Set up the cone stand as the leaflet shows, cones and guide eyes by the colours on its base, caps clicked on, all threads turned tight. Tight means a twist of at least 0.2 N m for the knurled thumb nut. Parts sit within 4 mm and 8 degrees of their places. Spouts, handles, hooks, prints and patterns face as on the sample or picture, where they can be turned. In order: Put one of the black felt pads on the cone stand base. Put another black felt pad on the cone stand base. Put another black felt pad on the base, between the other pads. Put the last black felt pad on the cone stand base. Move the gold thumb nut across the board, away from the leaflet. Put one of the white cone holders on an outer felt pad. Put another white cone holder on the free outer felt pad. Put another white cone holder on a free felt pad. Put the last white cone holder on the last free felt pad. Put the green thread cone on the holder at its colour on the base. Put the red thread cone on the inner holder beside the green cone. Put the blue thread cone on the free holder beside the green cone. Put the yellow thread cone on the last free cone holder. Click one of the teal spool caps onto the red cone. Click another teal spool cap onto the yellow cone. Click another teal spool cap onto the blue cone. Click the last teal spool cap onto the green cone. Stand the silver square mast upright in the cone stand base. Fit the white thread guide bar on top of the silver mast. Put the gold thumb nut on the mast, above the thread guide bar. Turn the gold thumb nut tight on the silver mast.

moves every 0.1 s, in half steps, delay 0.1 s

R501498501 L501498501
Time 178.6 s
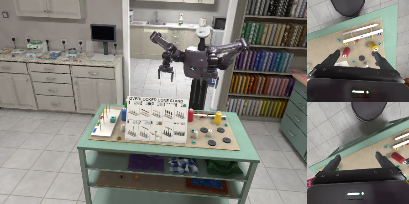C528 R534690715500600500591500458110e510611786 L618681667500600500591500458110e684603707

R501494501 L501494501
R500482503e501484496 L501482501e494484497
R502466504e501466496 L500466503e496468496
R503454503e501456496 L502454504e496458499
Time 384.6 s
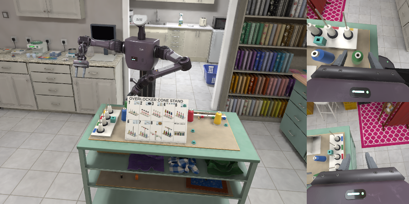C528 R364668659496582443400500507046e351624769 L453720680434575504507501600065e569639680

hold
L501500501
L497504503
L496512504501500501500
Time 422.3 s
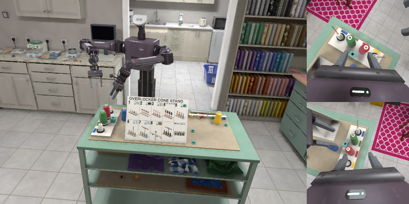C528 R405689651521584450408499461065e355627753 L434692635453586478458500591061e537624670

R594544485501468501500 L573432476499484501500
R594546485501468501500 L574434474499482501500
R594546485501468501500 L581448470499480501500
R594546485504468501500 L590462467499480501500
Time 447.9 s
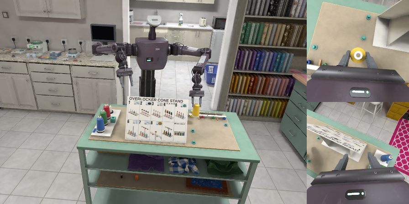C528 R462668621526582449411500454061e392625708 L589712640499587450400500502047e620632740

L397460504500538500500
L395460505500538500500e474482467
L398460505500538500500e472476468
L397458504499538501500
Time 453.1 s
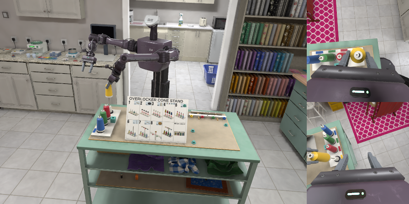C528 R368668689482582446405500531061e382624799 L417690667451587512524500597047e526622662

L504500501
hold
hold
hold
hold
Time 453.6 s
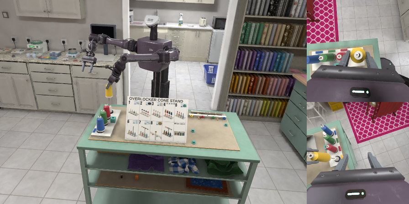C528 R369668689482582446405500531061e382624799 L417691667451587512524500597047e526622662

hold
L506498500
hold
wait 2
L501504501
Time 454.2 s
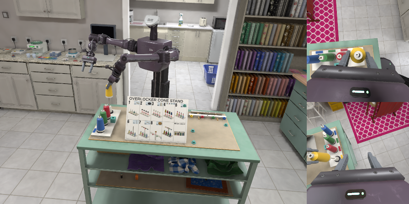C528 R369668689482582446405500531061e382624799 L417691667451587512524500597047e526622662

L497512503
L500526503
L501538501
L504554501
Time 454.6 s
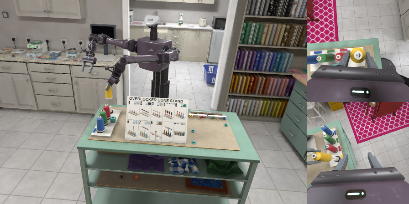C528 R369668689482582446405500531061e382624799 L416696667451587512524500597047e525625662

L504566501
L503572500
L503572500
L504572501
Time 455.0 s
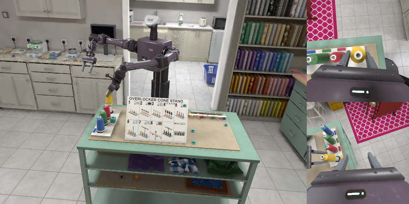C528 R369668689482582446405500531061e382624799 L416712667451587512524500597047e523633662

L503566503
L504550501500500500500
L504532501
L504522501
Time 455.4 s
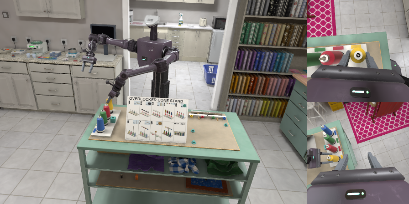C528 R369668689482582446405500531061e382624799 L416724667452587512524500597047e522639663

L504518501500500500514
L503508500
hold
hold
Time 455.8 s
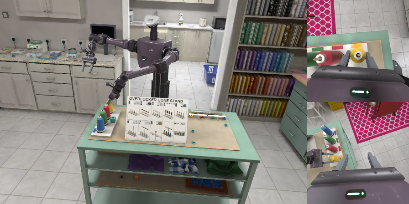C528 R369668689482582446405500531061e382624799 L416727667452587512524500597052e521641663

hold
hold
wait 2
L503482503
L503460500
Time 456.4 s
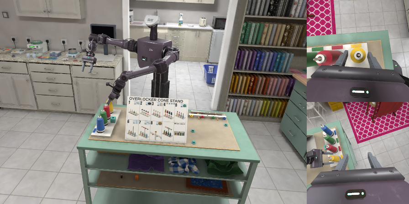C528 R369668689482582446405500531061e382624799 L416726667452587512524500597061e522640663

L504430498
L514410497500498500500
L538414481501492501500
L566430466504486501473
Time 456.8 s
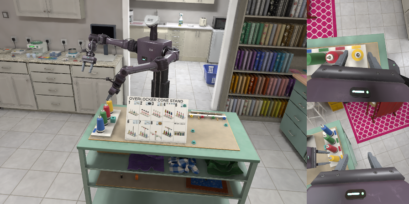C528 R369668689482582446405500531061e382624799 L418711666451587511522500597061e528632660

L582446454504482501500
L588454451504480501500
L591458451506478500500
L588460451506478500500e581480499
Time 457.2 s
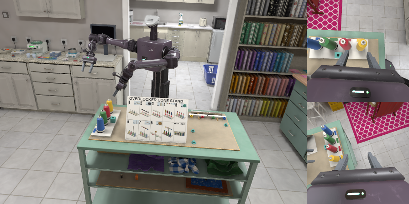C528 R369668689482582446405500531061e382624799 L438698654449586506505496600035e548628657

L587460453506480500500e582484504
L588458451504480501500e581494508
L591458451503478500500e578490514
L591460451503478500500
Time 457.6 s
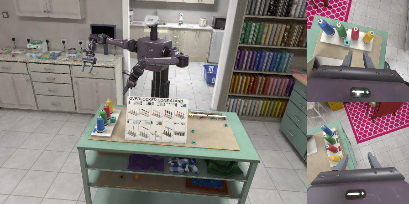C528 R369668689482582446405500531061e382624799 L455690645448585501491493599034e568625660

L588460451504480498500
L588458451503480500500
L588460451503478500500
L589464450503478500500
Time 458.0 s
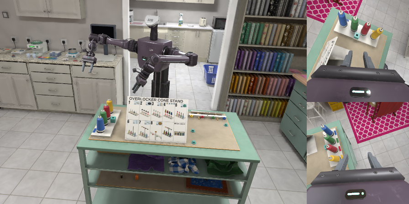C528 R369668689482582446405500531061e382624799 L475681634448585494475491596034e583625665

L593476448501478499500
L595490447501478499500
L595498447501476499500
L595502447501476499500
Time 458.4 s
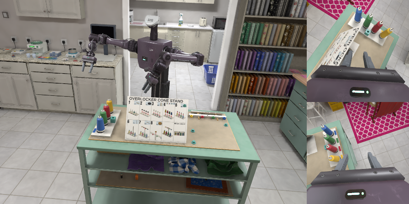C528 R369668689482582446405500531061e382624799 L496677622450586487459489590034e594627672

L598502447501476499500
L596504448499476499500e529502525
L596506448499478499500e525506521
L596504448500478497500e519510515
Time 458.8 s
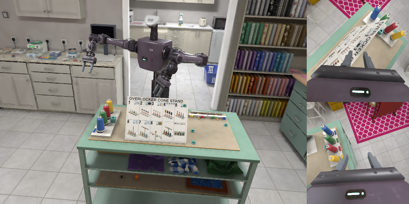C528 R369668689482582446405500531061e382624799 L517678610453586478443490581034e602629678

L596510448498476496500e513508512
L593512445497476497500
L593524448497478497500
L591534451498478496500
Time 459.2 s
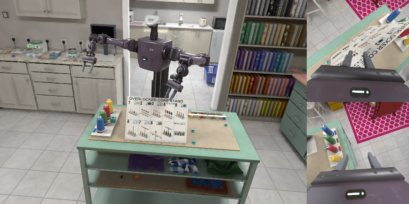C528 R369668689482582446405500531061e382624799 L539681598459586470429491570034e606632681

L589538452498478496500
L588540454496478496500
L589540452496478496500
L589542452496480496500
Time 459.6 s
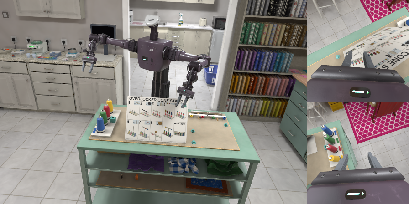C528 R369668689482582446405500531061e382624799 L559690587468587463418494558034e607633682

L585548457496480496500
L581556458496480496500
L568566463496484496500
L552580472496488496500
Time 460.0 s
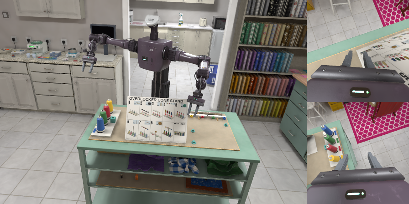C528 R369668689482582446405500531061e382624799 L578702576476587456411498545034e605635680

L529594487497492497500
L508602497e478512477
L500606503
L497600503
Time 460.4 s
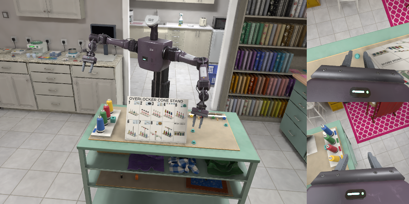C528 R369668689482582446405500531061e382624799 L584727573480587454409500541034e601638676

L496592507
L494574506
L496546504
L499520504
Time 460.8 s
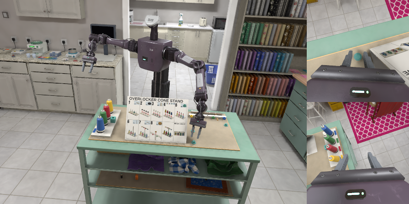C528 R369668688482582446405500531061e382624799 L583743573479587454409500541034e595644672

L499504504
hold
hold
hold
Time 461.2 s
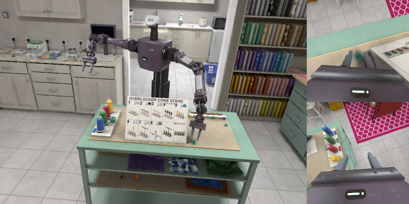C528 R369668688482582446405500531061e382624799 L583744573479587454409500541034e595645672

hold
hold
L496496504
L494494506
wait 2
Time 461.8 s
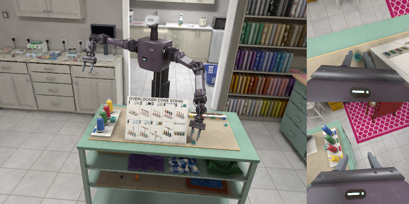C528 R369668689482582446405500531061e382624799 L583744574479587454409500541034e595644672

L500502506
L500508508
L499516507500498500500
L499522504
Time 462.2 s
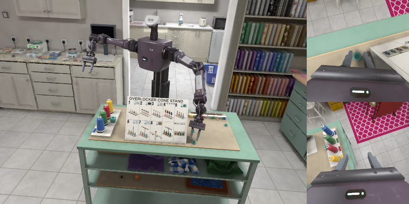C528 R369668689482582446405500531061e382624799 L583746574479587454409500541034e595645672

L499520504
L500514503
L500506503
hold
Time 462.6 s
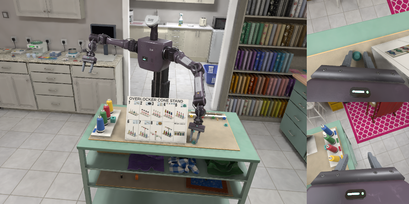C528 R369668688482582446405500531061e382624799 L583750574480587454408500540034e593648671

hold
L500496503500500500476
hold
hold
hold
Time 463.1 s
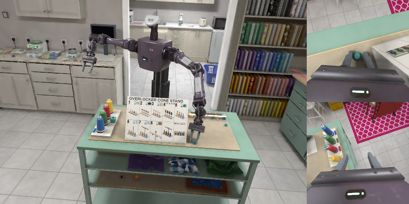C528 R369668689482582446405500531061e382624799 L583750574480587454408500540018e593648671

hold
hold
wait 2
L500480503
L500460503
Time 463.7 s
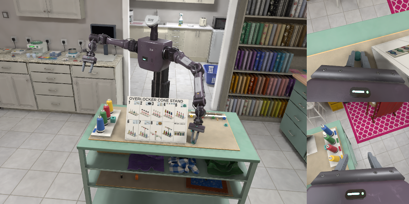C528 R369668688482582446405500531061e382624799 L583749574480587454408500540017e594647672

L499432504
L499408504
L500394503
L499390504
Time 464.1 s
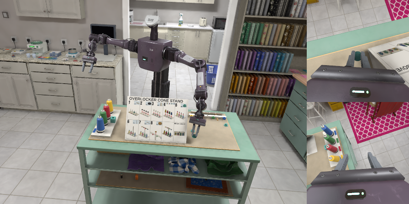C528 R369668689482582446405500531061e382624799 L583731574480586454408500540017e601639676

L497390503
L493392504500502500500
L471402513500506500500
L445416523501510499500
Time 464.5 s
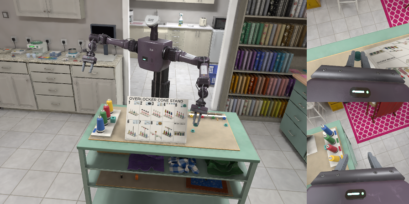C528 R369668688482582446405500531061e382624799 L580708576479586454409500542017e606635681

L426428532501512499500
L415440538500514500500
L408452539500516500500
L405462542500518500500
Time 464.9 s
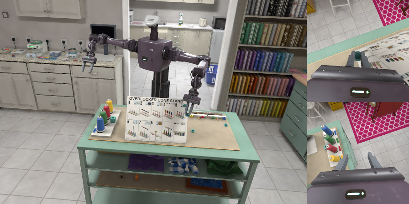C528 R369668689482582446405500531061e382624799 L562695583475587457414500551017e607634682

L402466542500518500500
L402466542501518501500e484486485
L403466543501518501500e478480482
L403466543500518500500e477484478
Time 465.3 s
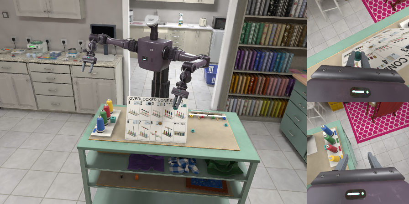C528 R369668689482582446405500531061e382624799 L538687592468587462423500564017e604631679

L405466542500516500500
L405468542500516500500
L403466541500518500500
L403468543501518501500
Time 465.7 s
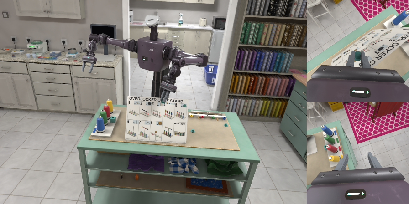C528 R369668689482582446405500531061e382624799 L519680600465587465431501572017e598628674

L402476545501518501500
L402482545499518501500e453480471
L401490544499518501500e447478472
L401496544500518500500e440480470
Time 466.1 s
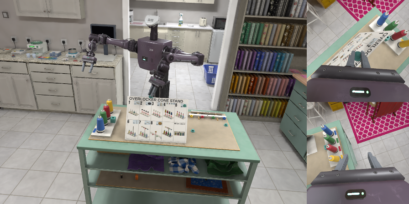C528 R369668689482582446405500531061e382624799 L497677609460587470441500581017e588624668

L402500545500518500500
L402500545500518500500
L401498544500518500500
L401498544500518500500
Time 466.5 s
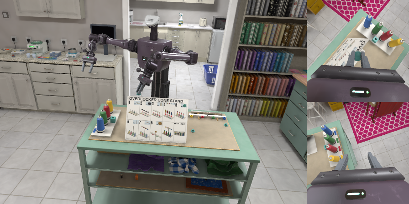C528 R369668689482582446405500531061e382624799 L471677619456587477455500589017e573621662

L403504543500518500500
L406512543500518503500
L408524542500518503500e423500491
L412538540499516501500
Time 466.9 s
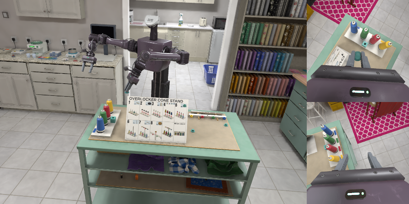C528 R369668689482582446405500531061e382624799 L452680627453587483466500594017e557620659

L415544540499516501500
L415548540500516500500
L415546538500516500500
L415546538499516501500
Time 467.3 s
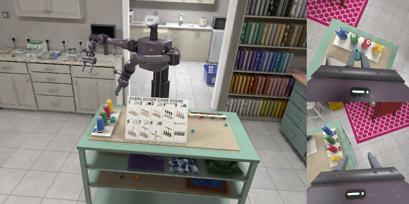C528 R369668689482582446405500531061e382624799 L432691635452587489478500597017e539624659

L416546539499516501500
L422548539500514500500
L444552527501510501500
L472554515500506503500
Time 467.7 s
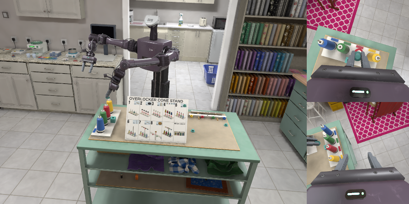C528 R368668689482582446405500531061e382624799 L415702643451587494488500599017e522630663

L492538506
L501518501
L506504500
hold
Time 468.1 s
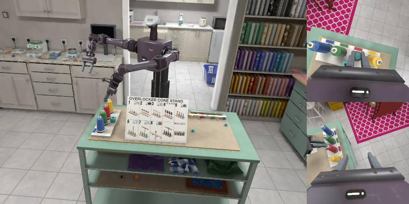C528 R369668689482582446405500531061e382624799 L414708643450587495489500599017e521633663

hold
hold
hold
hold
L506498500
